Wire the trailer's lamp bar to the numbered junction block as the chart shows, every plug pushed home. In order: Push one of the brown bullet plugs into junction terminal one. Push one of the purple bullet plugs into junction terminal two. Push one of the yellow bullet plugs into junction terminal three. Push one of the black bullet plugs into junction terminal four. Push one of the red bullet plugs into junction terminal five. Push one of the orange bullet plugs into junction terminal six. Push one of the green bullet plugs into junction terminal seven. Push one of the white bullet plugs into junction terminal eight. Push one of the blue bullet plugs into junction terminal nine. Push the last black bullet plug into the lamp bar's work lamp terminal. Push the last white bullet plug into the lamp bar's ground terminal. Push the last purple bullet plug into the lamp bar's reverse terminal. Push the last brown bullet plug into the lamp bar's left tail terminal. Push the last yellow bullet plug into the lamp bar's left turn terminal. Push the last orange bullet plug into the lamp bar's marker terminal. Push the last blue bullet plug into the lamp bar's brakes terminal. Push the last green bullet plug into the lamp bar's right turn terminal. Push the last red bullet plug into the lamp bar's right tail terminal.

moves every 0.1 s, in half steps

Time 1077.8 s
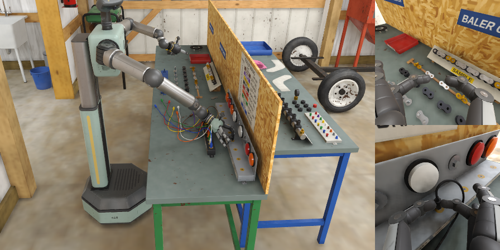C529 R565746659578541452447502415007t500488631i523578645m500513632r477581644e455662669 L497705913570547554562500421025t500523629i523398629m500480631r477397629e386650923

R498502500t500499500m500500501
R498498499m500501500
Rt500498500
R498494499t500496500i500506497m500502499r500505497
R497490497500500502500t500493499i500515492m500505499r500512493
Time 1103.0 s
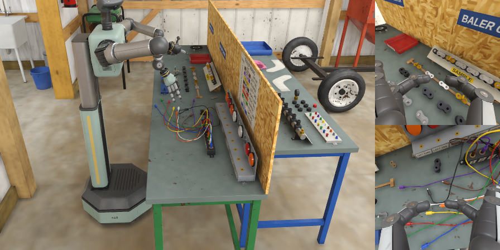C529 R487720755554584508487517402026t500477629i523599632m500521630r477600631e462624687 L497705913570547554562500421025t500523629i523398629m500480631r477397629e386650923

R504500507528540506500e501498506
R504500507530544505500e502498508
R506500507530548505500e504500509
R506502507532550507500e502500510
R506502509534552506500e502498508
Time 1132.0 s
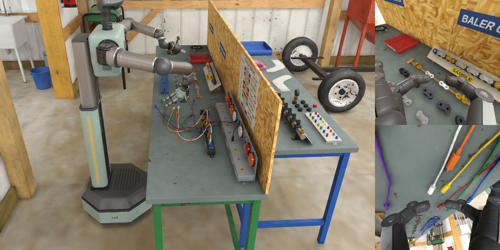C529 R484746773471588538411490454026t500477629i523603629m500521630r477602630e466652688 L497705913570547554562500421025t500523629i523398629m500480631r477397629e386650923

R498484499
hold
hold
hold
R498498499500516500500
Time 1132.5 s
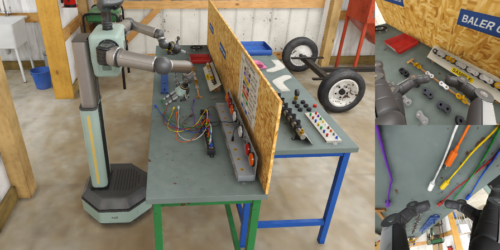C529 R484744773471588538411490456026t500477629i523603629m500521630r477602630e466652688 L498705913570547554562500421025t500523629i523398629m500480631r477397629e386650923

R498498500500532500500
R498498500500536500500
R498498500501536498500
R498498500501538498500
R499498502500538500500
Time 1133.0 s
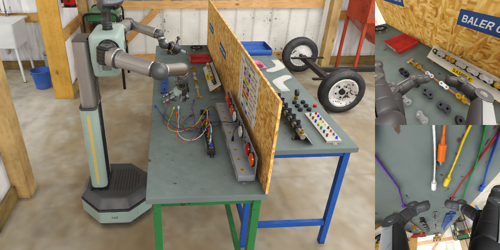C529 R485744774486588546401490489026t500477629i523603629m500521630r477602630e461656679 L497704913570547554562500421025t500523629i523398629m500480631r477397629e386650923

R498498500500536500500
R498500500500538500500
R496500501501538498500
R498498500501536498500
R499498502500536500500e494506491
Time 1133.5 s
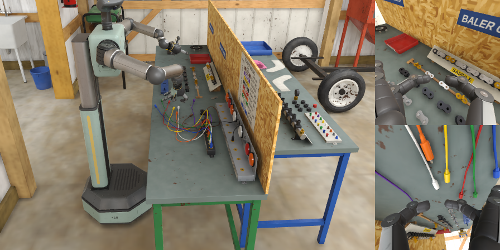C529 R485744775503588548403490524026t500477629i523603629m500521630r477602630e458660673 L497705913570547554562500421025t500523629i523398629m500480631r477397629e386650923

R499496502500538500500
R499498504500538498500
R499498504500534498500
R496498501500520500500
hold
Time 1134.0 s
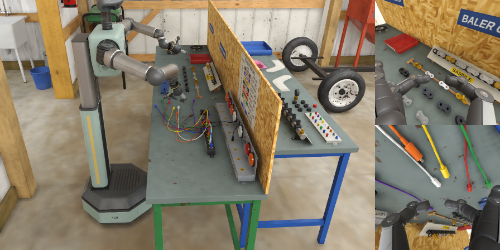C529 R485744776515588545414490549026t500477629i523603629m500521630r477602630e457662673 L497705913570547554562500421025t500523629i523398629m500480631r477397629e386650923

hold
R500498498502500500500
hold
hold
R494522501500492500500
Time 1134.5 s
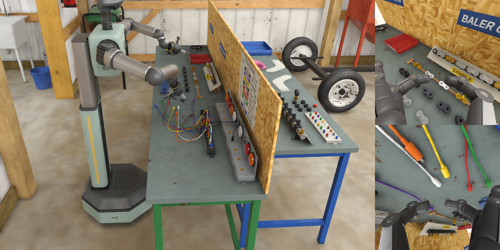C529 R486744776515588546413490549026t500477629i523603629m500521630r477602630e457662673 L497705913570547554562500421025t500523629i523398629m500480631r477397629e386650923

R491544504500486500500
R492556502500488500500
R494554501500492500500e503520514
R496542499e503516512
R498530499500498498500
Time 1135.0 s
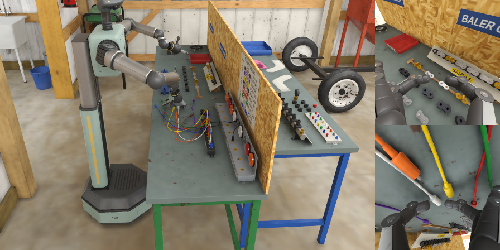C529 R484757777511588546410490542026t500477629i523603629m500521630r477602630e457668675 L498705913570547554562500421025t500523629i523398629m500480631r477397629e386650923

R497514497
R497504497
hold
hold
hold
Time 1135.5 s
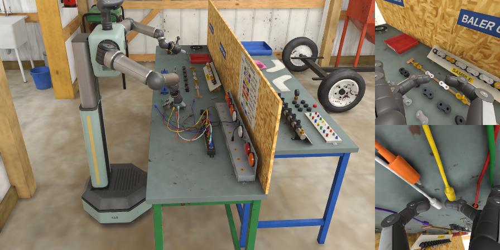C529 R484758777512588546409490541025t500477629i523603629m500520630r477602630e457669676 L497705913570547554562500421025t500523629i523398629m500480631r477397629e386650923

Rm500500501
R500500498t500503500m500497500
R500500500t500505500m500495500
R502500500
R502500500t500504500m500496500
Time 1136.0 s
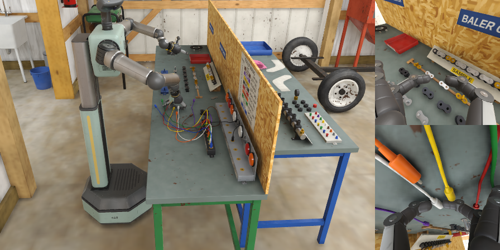C529 R485759777512588546409490541017t500481629i523603629m500516630r477602630e457669676 L497705913570547554562500421025t500523629i523398629m500480631r477397629e386650923

R500500500t500503500m500496501
Rt500503500m500496501
Rt500504500i500499500m500495501
Rt500499500m500495500
R500498498t500507496i500498501m500488493r500499501
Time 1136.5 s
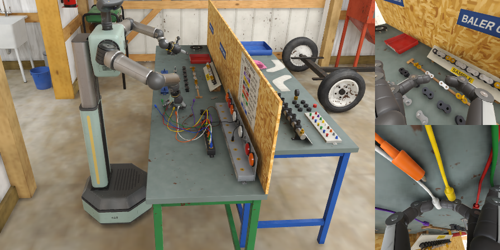C529 R485759777511588546409490541011t500483629i523602630m500512632r477602630e457669676 L497705913570547554562500421025t500523629i523398629m500480631r477397629e386650923

R500494498t500516490i500497503m500476482r500496503
R500488498t500524483i500494505m500468470r500493506
R500482498t500524482i500493506m500467469r500494505
R500472498t500522485i500492506m500469474r500494505
R498464499t500519487i500493505m500472478r500494505
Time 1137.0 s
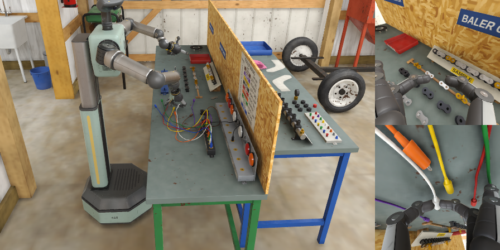C529 R485754777512588546409490541007t500486630i523593637m500511631r477595636e457667676 L497705913570547554562500421025t500523629i523398629m500480631r477397629e386650923

R498454500t500515490i500493504m500476483r500493505
R498450500t500512492i500493504m500480487r500493505
R500458498i500494504
Ri500494503r500498501
hold
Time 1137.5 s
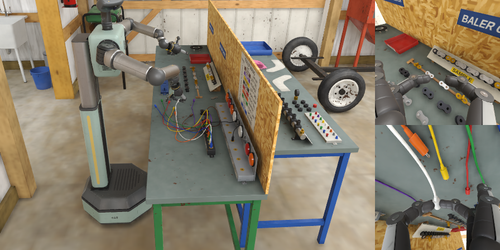C529 R485745777512588546409491541007t500486630i523583644m500511632r477586642e458662674 L497705913570547554562500421025t500523629i523398629m500480631r477397629e386650923

Ri500499500r500501499
R498498499i500498501
R495484489498498499500
R491460471491494498500
R487438454485490495500
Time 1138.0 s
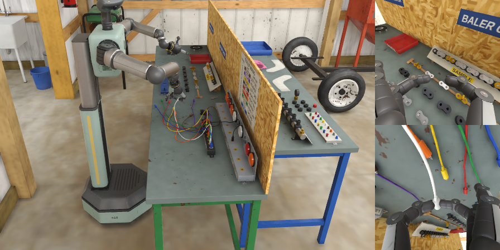C529 R484740773512590542408493539007t500486630i523580645m500511632r477584643e458659673 L498705913570547554562500421025t500523629i523398629m500480631r477397629e386650923

R484422442480486492500t500513491m500479484r500505497e498428484
R482414434475484491500t500516489m500475481
R484412432473482492500t500518487m500472477
R486414431471482490500t500520485m500470474e493416496
R491416428469482491500t500522483m500467470e485388499
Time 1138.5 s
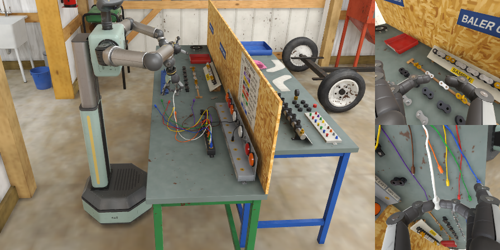C529 R480717755515596523403510523007t500486630i523580645m500511632r477588640e455639669 L497704913570547554562500421025t500523629i523398629m500480631r477397629e386649923

R497420425469480491500t500524481m500465466e476380502
R504426419469478489500e464382504
R513438417469480489500e461392507
R524450412467480489500e460402512
R535464414469480491500e468430512
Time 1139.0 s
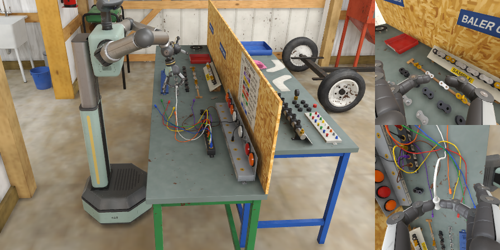C529 R484701733523597498403523499007t500486630i523580645m500511632r477589640e446609669 L497704913570547554562500421025t500523629i523398629m500480631r477397629e386650923

R543474414469480491500t500522482i500499500m500466468e479460507
R548486417469480489500e491484506
R551494420469480489500t500523480m500465465e499494506
R556498423469480489500i500499500
R559502427469480489500
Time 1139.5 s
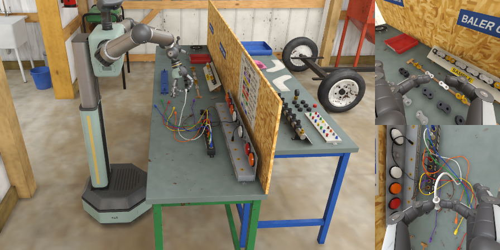C529 R499699711534591476408528473007t500486630i523578645m500511632r477589640e442603670 L498705913570547554562500421025t500523629i523398629m500480631r477397629e386650923

R562506432469480489500
R569510434468480487500
R574514439468480487500
R577518445469478489500
R581520452469478489500
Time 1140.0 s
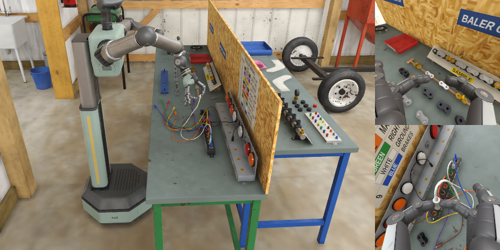C529 R520703694549577460418525448007t500486630i523577645m500511632r477589640e447607672 L497705913570547554562500421025t500523629i523398629m500480631r477397629e386650923

R585524459468480487500e537544516
R590528464470480486500e538568505
R594532470471478488500e535582500
R594538472471478488500e531590499
R595544476473480488500e527594500
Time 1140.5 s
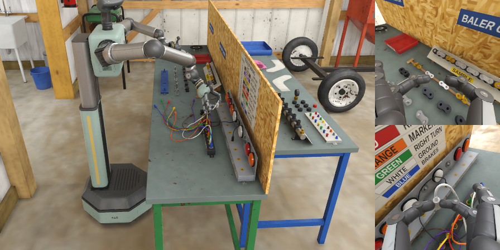C529 R546711685565559452433515428007t500486630i523577645m500511632r477589640e456624674 L497705913570547554562500421025t500523629i523398629m500480631r477397629e386650923

R591552476473480488500e523592503
R583562478474480488500e520586506
R564578483477482489500t500525480m500464466e514586509
R537588489479484489500e510580514
R516586496484486492500e506570517
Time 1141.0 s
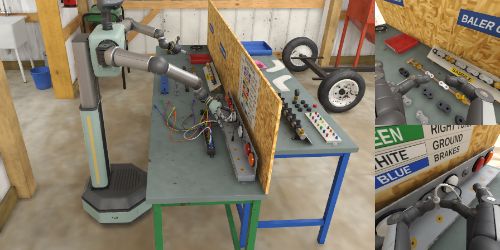C529 R564730680577541451445501416007t500487630i523577645m500511632r477589640e460647676 L498705913570547554562500421025t500523629i523398629m500480631r477397629e386650923

R502572500t500525479m500463464e502558510
R496548501497496497500e499544506
R496520499t500524480m500464466e501520506
Rt500521484i500497501m500467472r500498501
R498500500502500500500t500518487i500493503m500471478r500496502
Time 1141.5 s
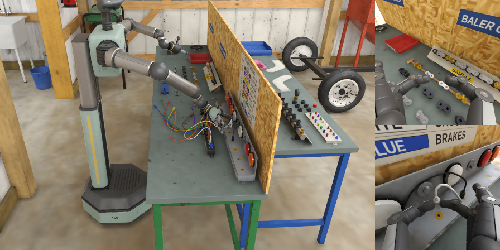C529 R564738681579538452447500415007t500487630i523576646m500511632r477587641e461655678 L497705913570547554562500421025t500523629i523398629m500480631r477397629e386650923

Rt500515490i500494502m500476483r500497502
Rt500514491i500499501m500478485r500497501
Ri500503499r500498501
R498500499i500504499r500500499
R494510499i500503499r500499501
R492522502
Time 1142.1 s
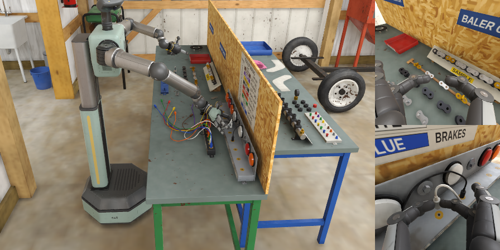C529 R564740681578539452447501415007t500486630i523576646m500511633r477584643e461656678 L497705913570547554562500421025t500523629i523398629m500480631r477397629e386650923

R494528501r500497501
R498524499500500500500i500501499r500501499
R498520499
R498514499r500499500
R498508499
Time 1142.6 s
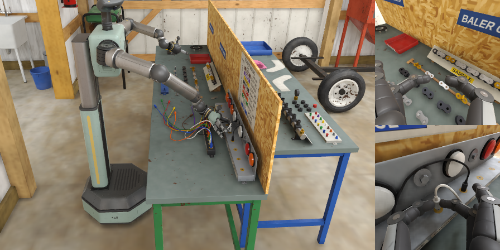C529 R563746681578539451447500415007t500486630i523577645m500511633r477583643e461660680 L497705913570547554562500421025t500523629i523398629m500480631r477397629e386650923

R498504499t500516489i500501500m500474481
R498504499t500519486m500471477r500497501
Rt500521484m500469473r500497501
Rt500523482m500466469
Rt500524480m500464466
Rt500525479m500463464
hold
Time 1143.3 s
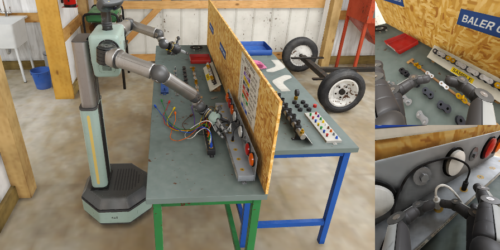C529 R563746681578540452447500415007t500487630i523578645m500511633r477578645e461660680 L497705913570547554562500421025t500523629i523398629m500480631r477397629e386650923

hold
R498504499
R498506499
R496508499
R496510499
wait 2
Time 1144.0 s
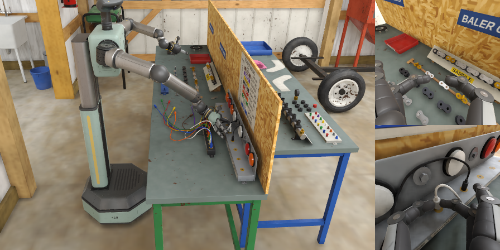C529 R563746681578539451447500415007t500487630i523578645m500511633r477578645e462660681 L497705913570547554562500421025t500523629i523398629m500480631r477397629e386650923

R498506499
R498502499
R495500497
hold
hold
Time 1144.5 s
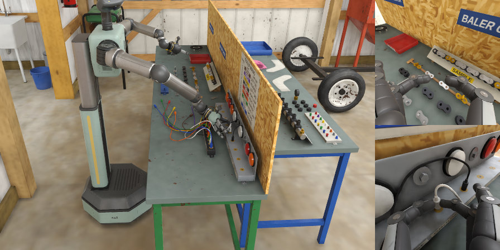C529 R563746681578540452447500415007t500487631i523578645m500511633r477578645e461660680 L498705913570547554562500421025t500523629i523398629m500480631r477397629e386650923

R495502497
R497504497
R497506497
R495508497
R497510497
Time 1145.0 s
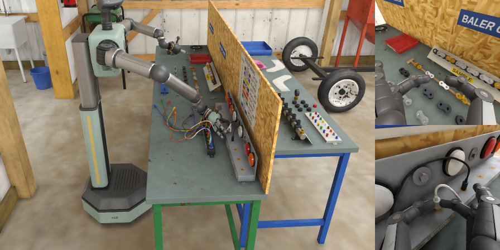C529 R563746681578539451447501415007t500487631i523578645m500511633r477578645e461660681 L497704913570547554562500421025t500523629i523398629m500480631r477397629e386650923

hold
hold
hold
R496510499
R496512499
R496514499
